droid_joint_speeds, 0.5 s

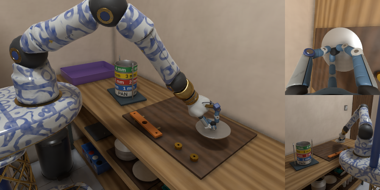R joints 68 59 29 93 39 -15 114, 528 -482 118, 53 -44 -72, -58 43 -69, 17, tips 0 -13 145, 17 9 146, -14 7 146. Torso joints 575. Base. Camera -156 -725 553, 66 61 -43, 69 -72 3

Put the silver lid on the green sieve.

[-0.41, -0.65, -0.68, -0.02, 0.25, 0.88, 0.02, 0.99, 0.000, 0.000, 0.000, 0.000, 0.000, 0.000, 0.000, 0.000, 0.000, 0.000, 0.000, 0.000, 0.000]
